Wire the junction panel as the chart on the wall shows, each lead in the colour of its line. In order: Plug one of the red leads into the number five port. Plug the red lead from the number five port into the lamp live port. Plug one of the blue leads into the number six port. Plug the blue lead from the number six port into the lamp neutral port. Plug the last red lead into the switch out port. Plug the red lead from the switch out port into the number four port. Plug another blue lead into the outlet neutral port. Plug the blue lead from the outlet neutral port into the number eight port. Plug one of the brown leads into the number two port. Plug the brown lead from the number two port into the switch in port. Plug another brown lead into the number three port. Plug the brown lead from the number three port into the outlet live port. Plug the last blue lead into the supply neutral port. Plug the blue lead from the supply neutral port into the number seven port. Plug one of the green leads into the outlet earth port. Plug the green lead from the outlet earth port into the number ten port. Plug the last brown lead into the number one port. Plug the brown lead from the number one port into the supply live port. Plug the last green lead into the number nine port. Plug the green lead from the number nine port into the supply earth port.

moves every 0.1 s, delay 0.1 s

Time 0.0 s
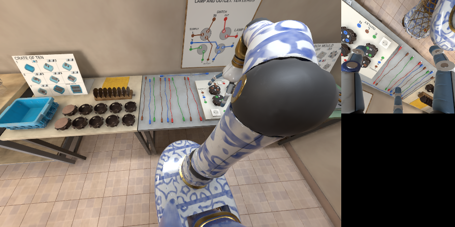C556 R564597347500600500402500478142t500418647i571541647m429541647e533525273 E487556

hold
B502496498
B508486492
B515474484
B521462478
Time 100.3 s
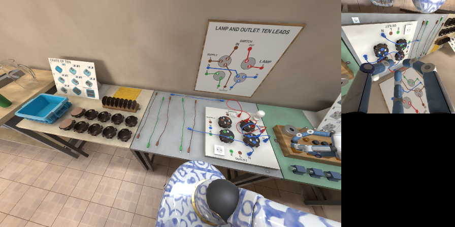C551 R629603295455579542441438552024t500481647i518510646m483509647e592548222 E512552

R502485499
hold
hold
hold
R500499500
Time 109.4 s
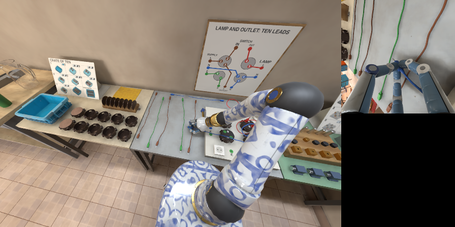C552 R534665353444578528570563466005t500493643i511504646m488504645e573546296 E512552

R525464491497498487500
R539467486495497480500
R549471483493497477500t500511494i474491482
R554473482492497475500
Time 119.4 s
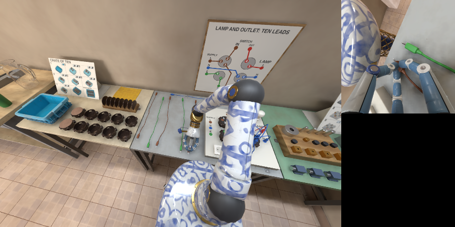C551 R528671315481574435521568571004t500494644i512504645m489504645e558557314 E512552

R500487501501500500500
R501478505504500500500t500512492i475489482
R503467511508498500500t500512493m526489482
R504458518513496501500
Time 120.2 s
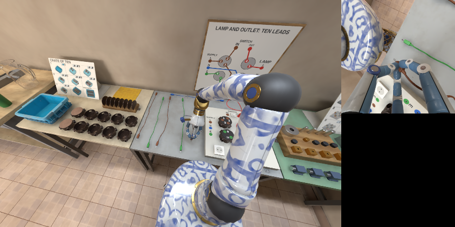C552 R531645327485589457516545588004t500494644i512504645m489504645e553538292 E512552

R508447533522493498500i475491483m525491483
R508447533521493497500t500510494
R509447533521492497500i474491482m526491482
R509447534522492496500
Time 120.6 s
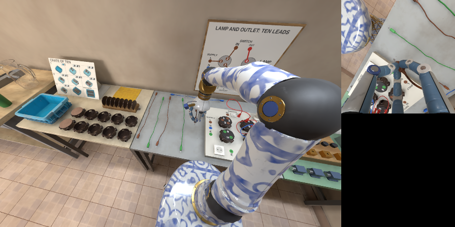C551 R535623342490599486507514599004t500495644i512504645m489504645e548530275 E512552

R509449533522493495500
R514450533522493495500
R522455533521492494500
R534465533518488490500
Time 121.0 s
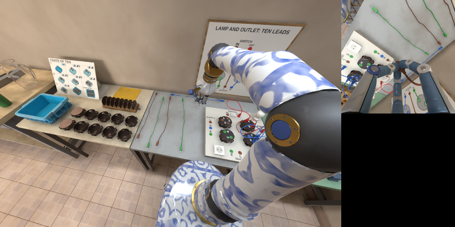C551 R539600357497598518496482598004t500495644i511504645m489504645e545527265 E512552

R544476531514484486500m527492481
R553490526510482483500
R557502520509481482500
R557517512507481488500t500509495i473492482
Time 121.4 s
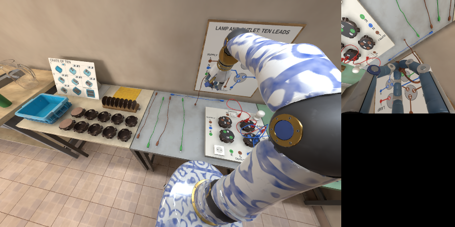C552 R557589370508592538470465589004t500495644i512504645m489504645e546527265 E512552

R553530504504483495500
R547541496501484504500
R541550489499484512500e536508514
R537554486500485516500
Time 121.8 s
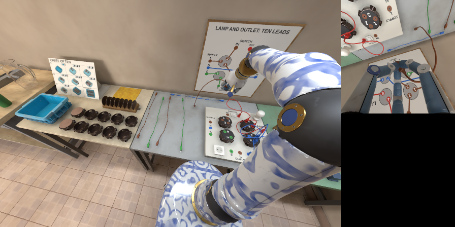C551 R580600373503589546445463575004t500495644i511504645m489505645e553529268 E512552

R535554484501485517500t500508496m527492482
R531555485501484517500
R530555486502485516500
R525552489502489513500
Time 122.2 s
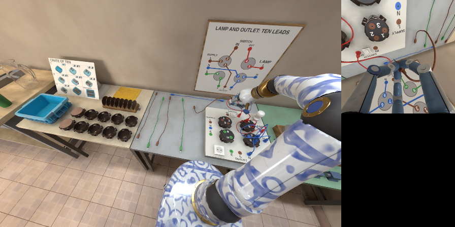C551 R594623367472585544440449561004t500494644i512504645m489505645e575537275 E512552

R516545492502493508500t500506497i474493483m526493483
R507535495501496504500
R503523497
R501512499t500505497i475494483m525494483
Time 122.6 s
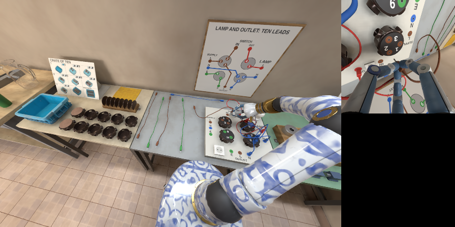C552 R601642363455579542441438552004t500494644i512504645m489505645e593549279 E512552

Ri475494484
R500501500t500504498m525494484
Rt500505498i473493482m527492482
Rt500506497i471492479m529491479
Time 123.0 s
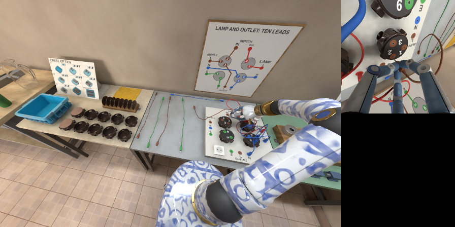C552 R602646363455579542441439552004t500494644i512505645m489505645e594551280 E512552

Ri471492480m529492480
Rt500505497i473493481m527493481
R499500500i473493482m527493482
R498502501501500501500t500504498
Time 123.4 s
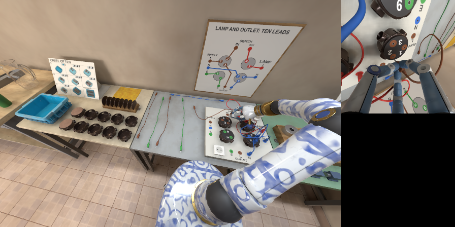C552 R602646363455579541441439552004t500494644i511505645m489505645e594551280 E512552

R498503502502500502500t500505498i472493481m528492481
R499504501502500502500i471492479m529491479
R500505500t500515491i476488484m524488484
R500506500
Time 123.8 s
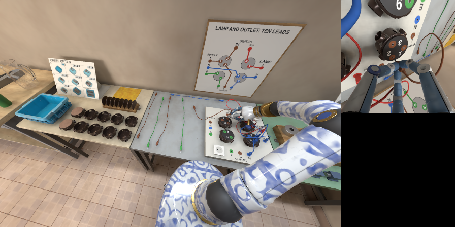C552 R601647364453577543442436551004t500494644i511505645m489505645e596552279 E512552

R500507500t500514491i477489485m523488484
R500508500t500513492m523489485
R499509500t500512493i478490486m522489486
R498510501t500511493i479490486m521489486
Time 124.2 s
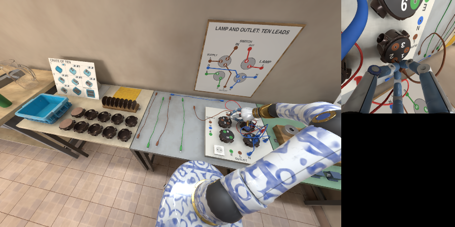C551 R601650364453577543442436551004t500496644i512505645m489505646e597554280 E512552

R498511501i479490487
R498511501t500510494i480490487m521489487
R498510501
R497507502i478489486m522489486
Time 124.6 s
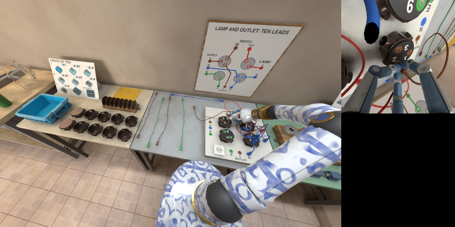C551 R601653364453577544442436551002t500499642i512505645m489505646e598555281 E512552

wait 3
Ri479490487
R497503502t500502498i485493491m516493491
R497502502t500490503i496500498m504500498
Rt500483505i505504501m495505501
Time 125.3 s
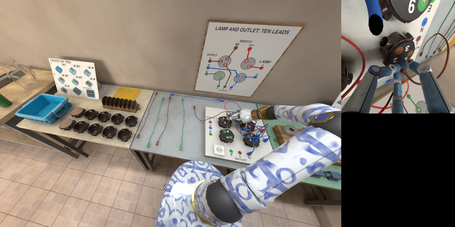C551 R601653364453577544442436551002t500498642i512505645m488504646e598555281 E512552

R497502501t500482505i506506501m494507501
R498500501t500486503i506507501m494507501
R500499499t500485505i503504501m497504501
R503496496t500485505i501501500m499501500
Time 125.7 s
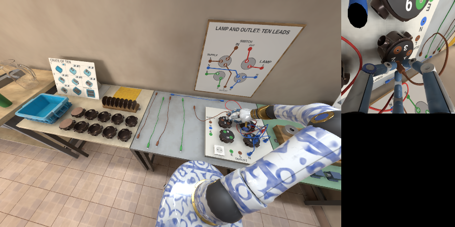C551 R601653364453577543442436551019t500488643i517510646m483510646e598555281 E512552

R508489493t500485505
R511480490t500486504i499499500m501499500
R511467490
R507458493499502501500t500504499
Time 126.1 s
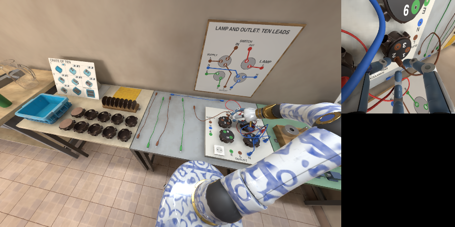C552 R604646361453577543442436551030t500472648i517510646m483510647e597553278 E512552

R496461500495512505500t500508498
R485471507489522510500t500508498
R478482512486530514500
R476493514484535515500t500502500
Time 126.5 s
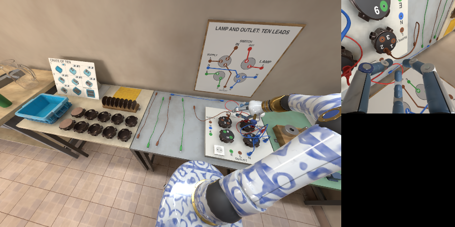C551 R601632362456578545463438569025t500479647i517510646m483510647e588544275 E512552

R476500514484536516500
R475503514485536517500
R476505514486537518500
R476506514486537518500
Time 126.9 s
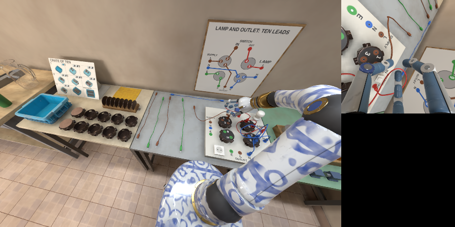C552 R590632368462578549520455587024t500480647i517510646m483510647e579540278 E512552

R476507514487537518500
R477509513488537519500
R478510513488538519500
R478511513489537519500
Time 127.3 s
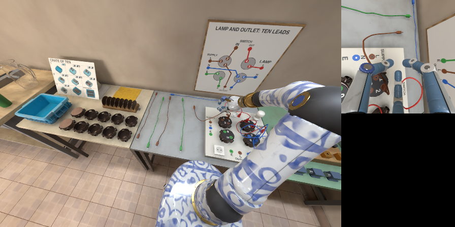C551 R580636374467578553572485567024t500480647i517510646m483510647e572538282 E512552

R477512513490537520500
R478514512491537521500
R479515512491537521500
R480514512492536521500
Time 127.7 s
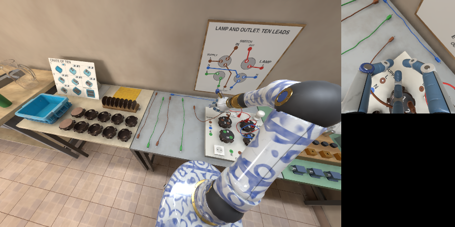C552 R571641380474578557596519518024t500480647i517510646m483510647e568538286 E512552

R479514512493536521500
R479515511493537522500
R478515511494536522500
R479515512495536522500
